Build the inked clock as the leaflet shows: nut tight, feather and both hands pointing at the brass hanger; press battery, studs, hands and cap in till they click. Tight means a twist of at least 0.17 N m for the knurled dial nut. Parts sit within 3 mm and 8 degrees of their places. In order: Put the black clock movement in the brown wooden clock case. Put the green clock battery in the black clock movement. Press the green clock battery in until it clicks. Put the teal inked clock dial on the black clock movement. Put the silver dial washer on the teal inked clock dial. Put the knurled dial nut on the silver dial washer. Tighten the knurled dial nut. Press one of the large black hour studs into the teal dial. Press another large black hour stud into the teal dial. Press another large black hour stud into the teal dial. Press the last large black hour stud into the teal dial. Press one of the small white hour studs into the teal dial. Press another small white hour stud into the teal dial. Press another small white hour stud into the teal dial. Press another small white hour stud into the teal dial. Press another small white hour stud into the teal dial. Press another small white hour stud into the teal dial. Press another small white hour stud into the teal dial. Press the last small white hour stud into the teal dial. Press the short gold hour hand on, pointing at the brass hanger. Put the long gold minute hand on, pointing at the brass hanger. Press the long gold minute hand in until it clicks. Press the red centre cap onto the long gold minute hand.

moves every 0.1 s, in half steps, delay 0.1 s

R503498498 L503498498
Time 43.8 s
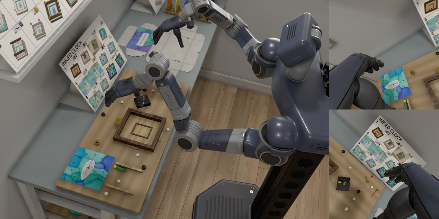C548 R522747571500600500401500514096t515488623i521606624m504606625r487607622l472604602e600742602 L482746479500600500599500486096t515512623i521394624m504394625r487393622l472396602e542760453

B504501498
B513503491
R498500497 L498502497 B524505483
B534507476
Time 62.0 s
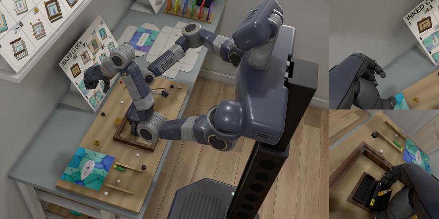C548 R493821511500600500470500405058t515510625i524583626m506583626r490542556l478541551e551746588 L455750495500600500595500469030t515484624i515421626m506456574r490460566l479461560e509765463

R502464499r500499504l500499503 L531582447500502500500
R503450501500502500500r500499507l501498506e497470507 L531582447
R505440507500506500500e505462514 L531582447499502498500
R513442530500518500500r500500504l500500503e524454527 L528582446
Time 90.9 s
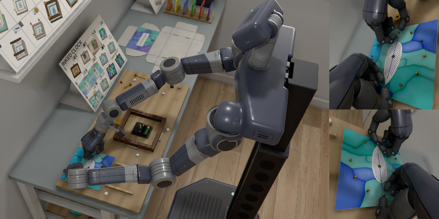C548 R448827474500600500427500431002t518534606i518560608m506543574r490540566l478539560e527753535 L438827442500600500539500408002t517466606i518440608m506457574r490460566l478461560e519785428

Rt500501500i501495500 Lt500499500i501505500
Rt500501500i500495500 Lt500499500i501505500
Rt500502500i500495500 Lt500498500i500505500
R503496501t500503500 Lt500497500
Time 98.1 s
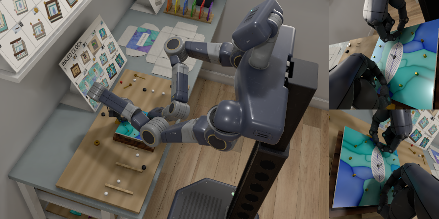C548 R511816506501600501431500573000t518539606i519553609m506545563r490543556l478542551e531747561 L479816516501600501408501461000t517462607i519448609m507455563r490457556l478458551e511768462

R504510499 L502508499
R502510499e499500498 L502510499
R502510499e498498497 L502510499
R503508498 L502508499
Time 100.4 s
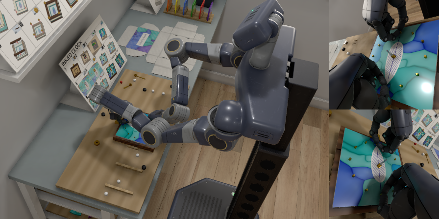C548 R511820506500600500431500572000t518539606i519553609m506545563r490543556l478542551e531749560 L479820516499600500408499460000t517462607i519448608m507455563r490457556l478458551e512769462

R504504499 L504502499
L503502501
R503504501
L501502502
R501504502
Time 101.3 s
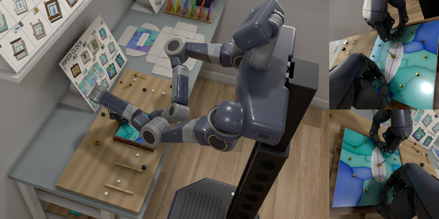C548 R511820506500600500431500572000t518539606i519553609m506545563r490543556l478542551e532749561 L479820516500600500408499460000t517462607i519448608m507455563r490457556l478458551e512768463

R502504499 L499502498
L502502499
hold
hold
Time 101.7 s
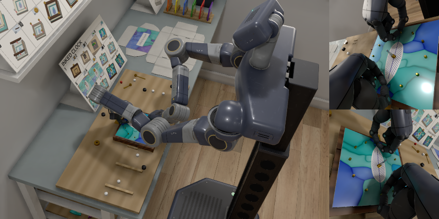C548 R511820506500600500431500572000t518539606i519553609m506545563r490543556l478542551e532749561 L479820516499600500408499460000t517462607i519448608m507455563r490457556l478458551e512768463

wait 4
R502506499
L502504499
hold
hold
hold
R502508499
hold
hold
R499506498 L497504499
R497504499 L494502499
R498504497 L496502498
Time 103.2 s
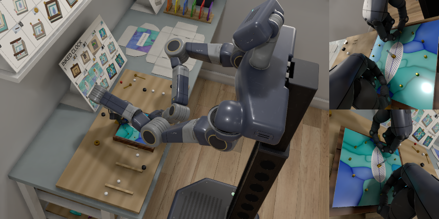C548 R511820506500600500431500572000t518538606i519553608m506545563r490543556l478542551e532749561 L479820516500600500408499460000t517462607i519448608m507455563r490457556l478458551e512768463

R499504496 L498502497
R501504494 L499502496
R503504493 L501502494
R505504494 L504502495
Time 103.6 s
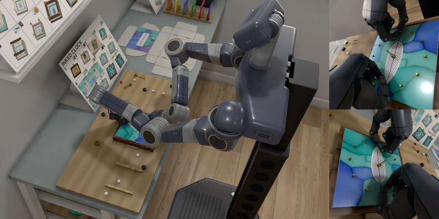C548 R511820506500600500431500572000t518538606i519553608m506545563r490543556l478542551e532749560 L479820516499600500408499460000t517462607i519448608m507455563r490457556l478458551e512768463

R507504495 L505502497
R508504497 L506502498
R507504500 L507502500
R507504503 L506502501
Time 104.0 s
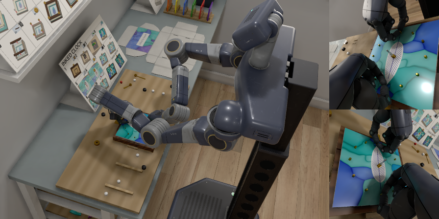C548 R511820506500600500431500572000t518539606i519553609m506545563r490543556l478542551e532749560 L479820516499600500408499460000t517462607i519448608m507455563r490457556l478458551e512769462

L504502502
R502504503 L502502503
R501504504t502512493 L501502504
R499504503 L498502504
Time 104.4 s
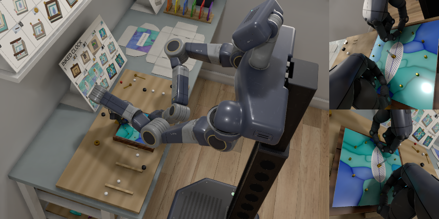C548 R511820506500600500431500572000t518538606i519553608m506545563r490543556l478542551e532749561 L479820516499600500408499460000t517463607i519448608m507455563r490457556l478458551e512769463

R498504501 L497502502
R497504499 L497502499
R498504497 L496502498
R501504497 L499502498
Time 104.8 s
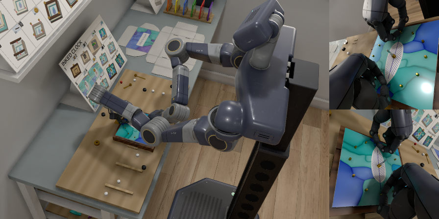C548 R511820506500600500431500572000t518538606i519553608m506545563r490543556l478542551e532749561 L479820516499600500408499460000t517462607i519448608m507455563r490457556l478458551e512768463

R503504498 L501502497
hold
L502502499
hold
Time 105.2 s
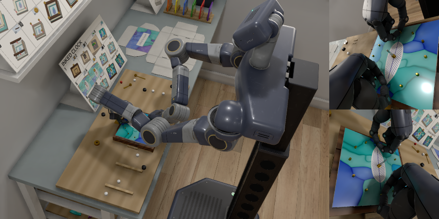C548 R511820506500600500431500572000t518538606i519553608m506545563r490543556l478542551e532749561 L479820516499600500408499460000t517462607i519448608m507455563r490457556l478458551e512768463

hold
hold
hold
hold
R503506498 L501504497
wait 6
R503504498 L501502497
R503502498 L501500497
Ri503485489
R503500501 L502498499
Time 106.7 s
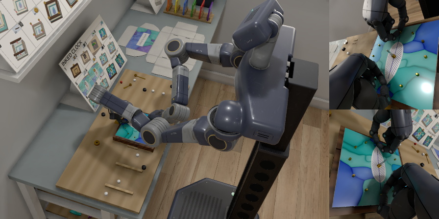C548 R511820506500600500431500572000t518538606i519553608m506545563r490543556l478542551e532749561 L479820516499600500408499460000t517462607i519448608m507455563r490457556l478458551e512768463

hold
R504502502 L502500499
hold
R504504499 L502502499
R502504499 L502502499
R503504498 L502500499t503485489i503513492
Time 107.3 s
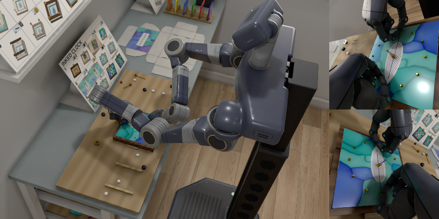C548 R511820506500600500431500572000t518538606i519553608m506545563r490543556l478542551e532750561 L479820516500600500408499460000t517462607i519448608m507455563r490457556l478458551e512769463

Re498496497 L502502499
hold
hold
hold
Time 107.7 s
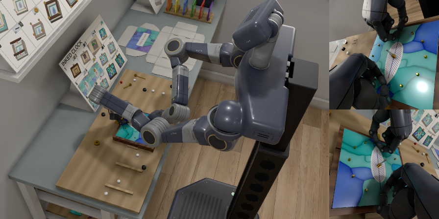C548 R511820506500600500431500572000t518538606i519553608m506545563r490543556l478542551e532749561 L479820516499600500408499460000t517463607i519448608m507455563r490457556l478458551e512768463

Re494490495
Re485468489
Re480456482
Re481454479
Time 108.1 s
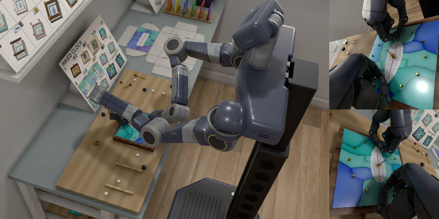C548 R511820506500600500431500572000t518538606i519553608m506545563r490543556l478542551e530745560 L479820516499600500408499460000t517463607i519448608m507455563r490457556l478458551e512769463

hold
hold
R502500499500500500500 L502498499
hold
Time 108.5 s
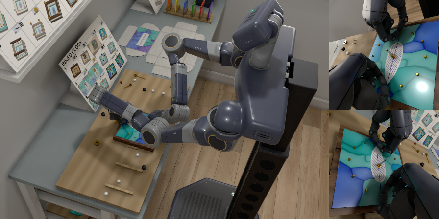C548 R511820506500600500431500572000t518538606i519553608m506545563r490543556l478542551e528739557 L479820516499600500408499460000t517463607i519448608m507455563r490457556l478458551e512769463

hold
R502500499
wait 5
Rt501508496i502491494 Lt501490494i501508496
Rt500501499i500498499 L502500499t500498499i500501499
R503502498t500499500i500501500 Lt500501500i500499500
Rt500497500i500503500 L502502499t500503500i500497500
Rt500495500i500504500 Lt500505500i499496500
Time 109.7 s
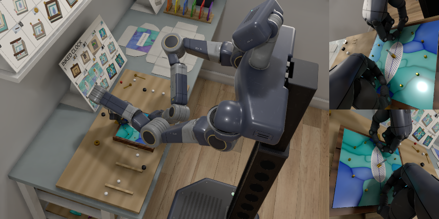C548 R511821506500600500431500572000t518538606i519554608m506545563r490543556l478542551e528740557 L479821516499600500408499460000t517463606i519447608m507455563r490457556l478458551e512769463

Rt500493500i499509500m500500502r500499501l500499501 Lt500507500i499491500m500500502r500501501l500501501
Rt499486501i498515500m500499506r500499502 Lt500504500i499490500m500501506r500501502
Rt499491501m500498507r500498506l500499504 Li499491500m500502507r500502506l501502505
Rm500499507r500499504l501497505 Li499497500m499501507r500501504l501501504
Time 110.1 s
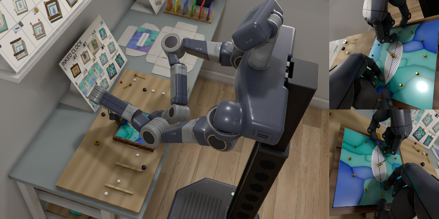C548 R512821506500600500431500572014t517526606i517566608m506544567r490542557l478541552e528740557 L478821516499600500408499460007t517469606i518437608m507456567r490458557l478459552e512769463

Rt500499500i500502499m500500505l501498506 Li500501500m499500505r500501507
Rm500501504r500498503 Lr500501505l500500502
Rr500498503l500501503 Li500502500m500500502r500501503
Rm500500501r500499503l500500502 L502498499i500502500r500500501l500500502
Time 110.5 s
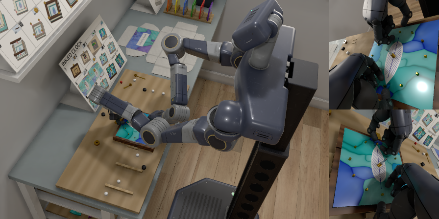C548 R512821506500600500431500572018t517524606i517570607m506544574r490540563l479539558e528740557 L479821516499600500408499460008t517469607i518436608m506457573r490460565l478460556e512769463

R503496501 L502494499r500500501l500500502
R502490503500498500500r500501501 L502486499
R505480511500494500500r500501501 L504472499
R512476528500484500500r500501501 L504460492500492500500l501500501
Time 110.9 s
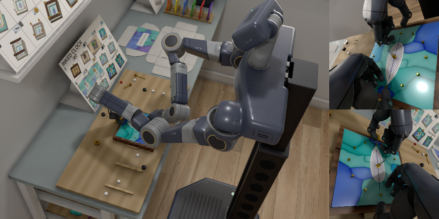C548 R512819507500600500430500571018t517524606i517570607m506544574r490540565l478539560e528739558 L478819516499600500408499460007t517469607i518438608m506457574r490460566l478460558e512768463

R523484557500468500500e527456567 L503454476500476500500i500499500
R530494579500456500500e544440596 L502460457500462500500
R537498591500448500500e566432603 L505478443500450500500
R541500598500444500500e599442619 L506492438499444498500i500501500
